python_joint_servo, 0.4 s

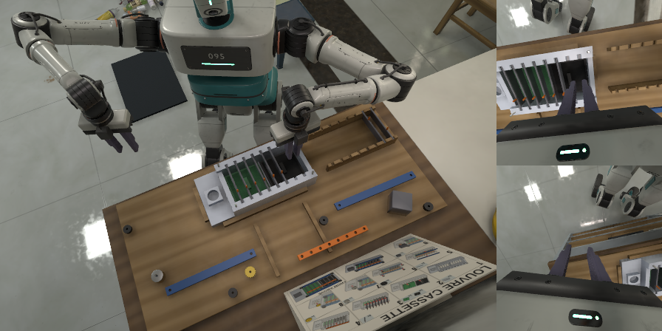R joints 136 56 -122 114 -65 88 -137, 391 -269 151, 0 0 -100, -13 99 0, 40. L joints 92 60 -74 125 101 -104 96, 356 241 112, 0 0 -100, -48 87 0, 15. Torso joints 297. Base. Camera 843 216 1006, -43 -11 -89, -10 99 -7
right.servo_j([2.382, 0.980, -2.127, 1.991, -1.126, 1.544, -2.390])
right.gripper.move(0.040)
left.servo_j([1.609, 1.039, -1.288, 2.177, 1.767, -1.819, 1.671])
left.gripper.move(0.015)
torso.move(0.297)
base.move(0.000, 0.000, 0.000)

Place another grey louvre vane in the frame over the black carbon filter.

left.servo_j([1.590, 1.449, -1.204, 2.305, 1.837, -1.858, 1.400])
left.gripper.move(0.021)
